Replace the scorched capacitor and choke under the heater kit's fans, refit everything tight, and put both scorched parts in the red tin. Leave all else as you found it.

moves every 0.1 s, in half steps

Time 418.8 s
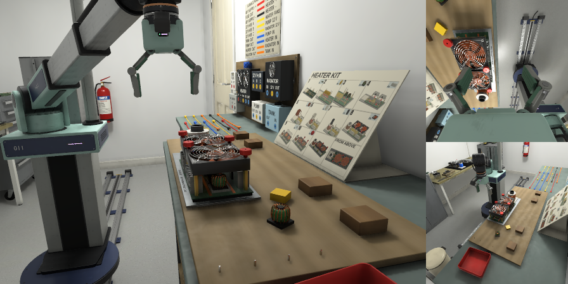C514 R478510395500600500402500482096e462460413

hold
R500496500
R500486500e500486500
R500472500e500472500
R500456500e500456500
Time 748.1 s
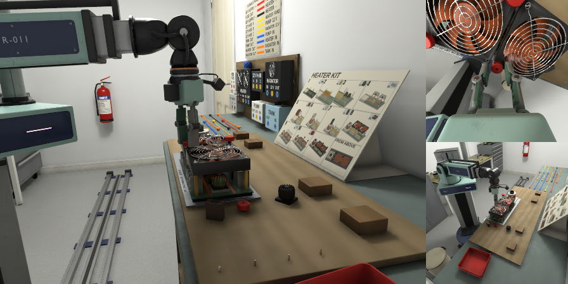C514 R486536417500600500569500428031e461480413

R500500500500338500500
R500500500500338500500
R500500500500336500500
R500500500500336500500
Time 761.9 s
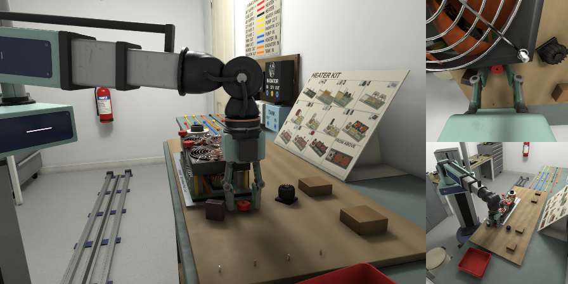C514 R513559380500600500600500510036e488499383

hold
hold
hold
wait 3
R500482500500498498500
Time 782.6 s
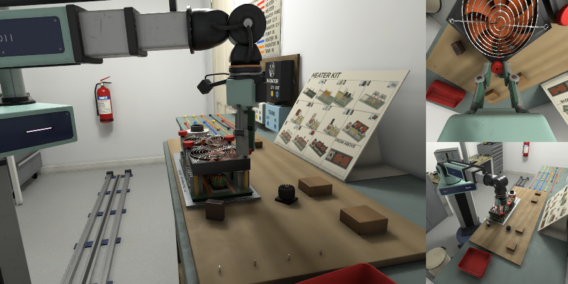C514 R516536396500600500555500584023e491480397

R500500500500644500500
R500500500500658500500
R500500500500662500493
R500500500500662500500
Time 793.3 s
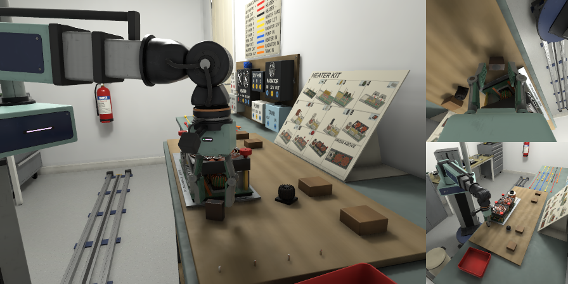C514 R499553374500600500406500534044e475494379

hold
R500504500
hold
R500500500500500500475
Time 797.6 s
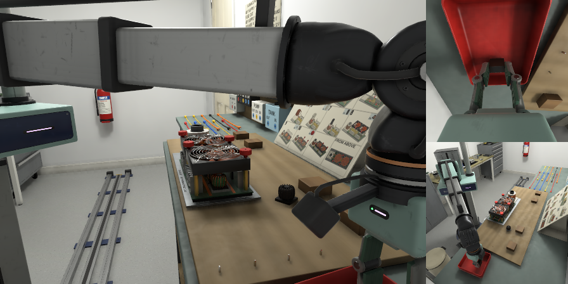C514 R540557312500600500468500595030e518498323

hold
hold
hold
R500502500500500500513
hold
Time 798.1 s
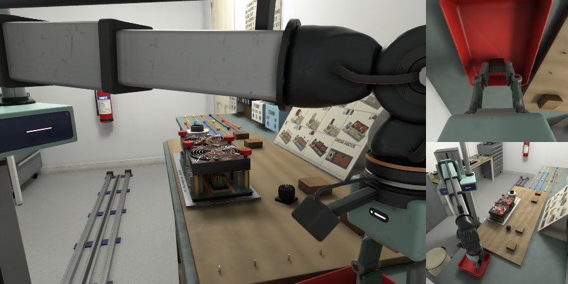C514 R540558312500600500468500595031e518498323

hold
hold
R500490500
R500476500
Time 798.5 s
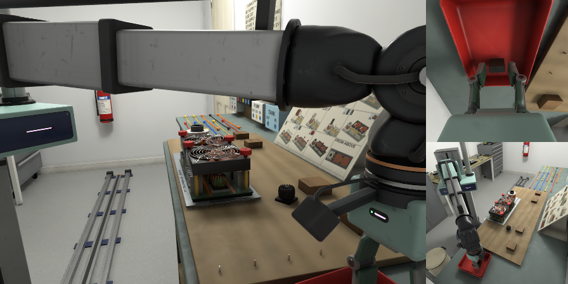C514 R540557312500600500468500595043e518498323

R500458504500496500500
R499446514498490498500
R498442538498472496500
R497448574496448496500
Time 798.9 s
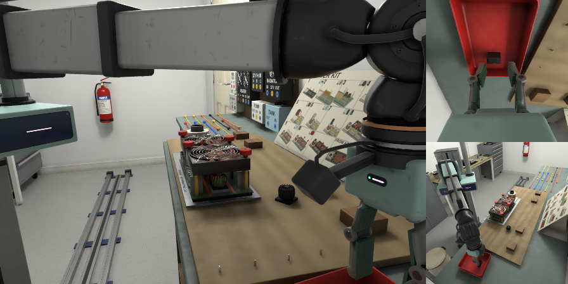C514 R540549316501600499460501591043e517492325

R497458608496422496500
R496472636496400498500
R495486652498382500503
R493496658498372502500
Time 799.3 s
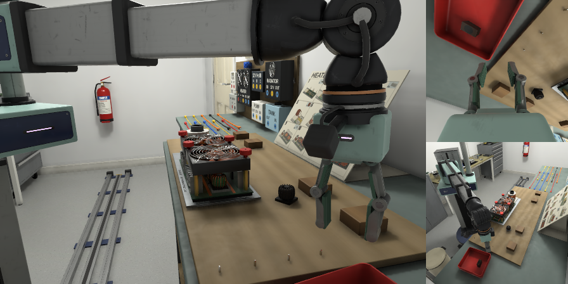C514 R539545337503600499418503557043e514487343

R493502660498368504500
R493508660500366504500
R491510660500370504500
R491514658500376504500
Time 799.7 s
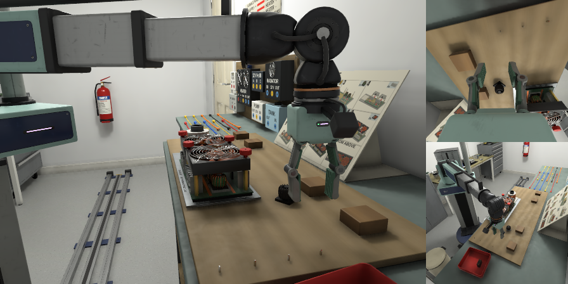C514 R538546362502600499401502487046e513488365

R489512652500390504500
R492512640502408502500
R493508616502428502500
R494506588502444502500
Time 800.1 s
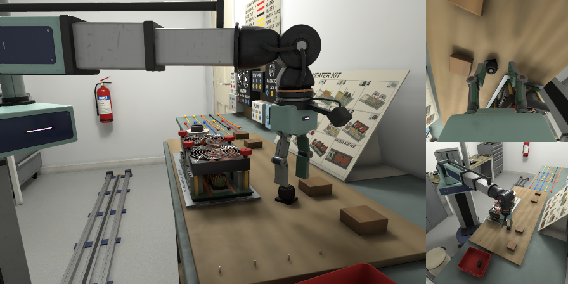C514 R536547384500600500419500441046e511489385

R495504560502462502500
R496502534500476500500
hold
R500500506
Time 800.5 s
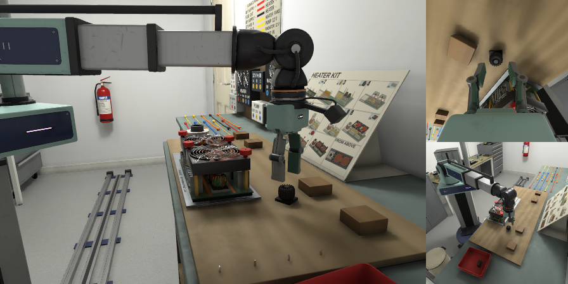C514 R536548390500600500428500430046e511490391

hold
hold
hold
R500514500
R502530500
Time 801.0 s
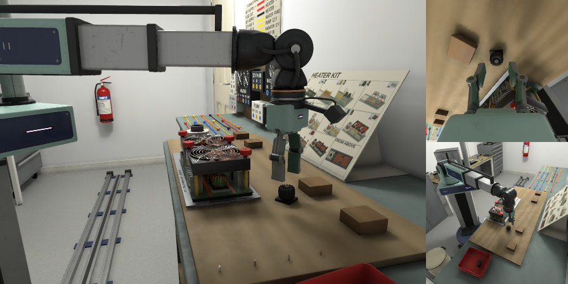C514 R536548390500600500428500430046e511490391

R502544500
R504548500
R502538500
R502522500
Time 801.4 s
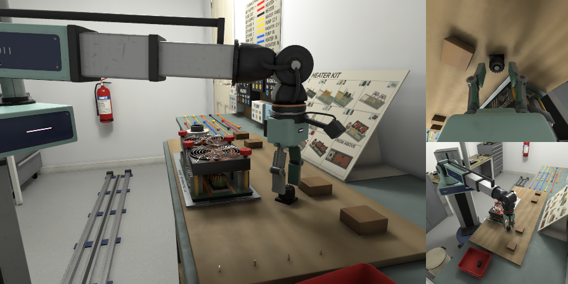C514 R536555390500600500428500430046e511496391

hold
R500504500
R500502500502500500474
hold
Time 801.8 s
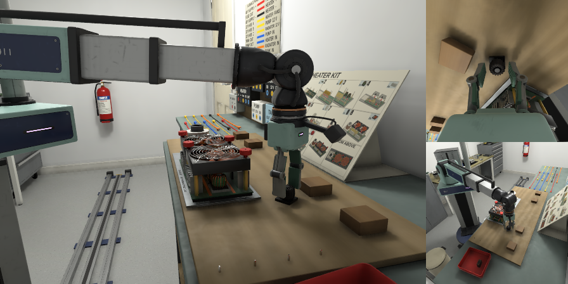C514 R536556390500600500428500430046e511497391

hold
hold
hold
hold
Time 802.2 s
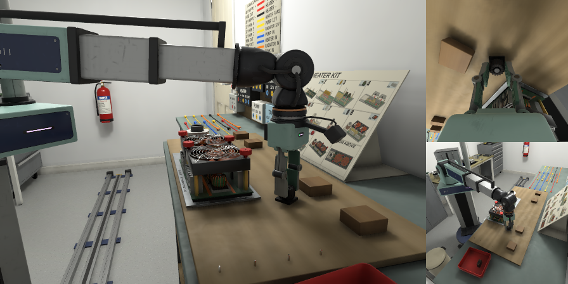C514 R536556390500600500428501430031e511497391

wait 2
R500488498
R498474494500504500500
R495458472498518498500
R493452444498536496500
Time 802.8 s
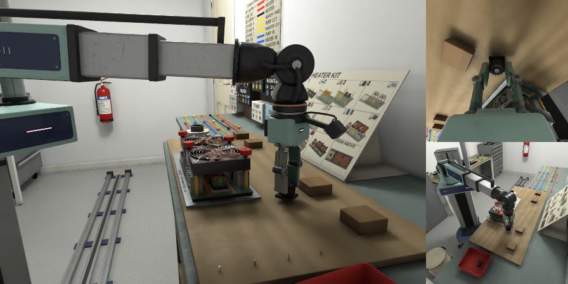C514 R536553389500600500426501432031e511494390

R488452407500562496500
R483458377502586496500
R480466359502604498500
R479474349502616500500
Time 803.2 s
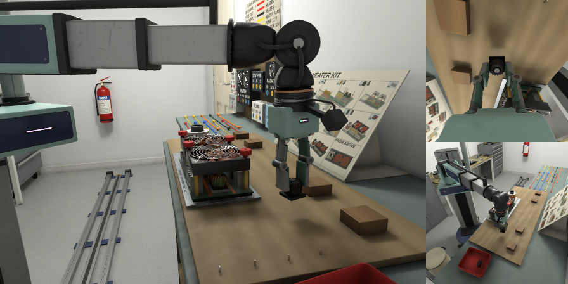C514 R534546372503600500405503467031e508488376

R479482345502624502500
R479488343502630502500
R479492343500628504500
R477492343500624504500
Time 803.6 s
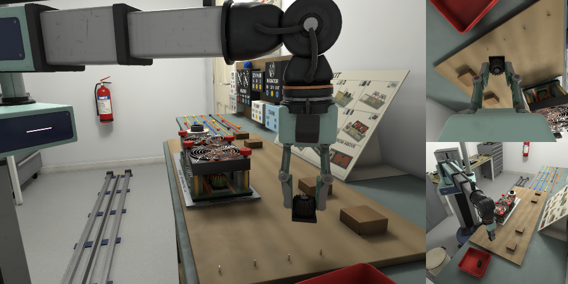C514 R531544347502600500407501536031e506486354

R477492345500612502500
R477490347500602502500
R476490359500586502500
R478490373500572502500
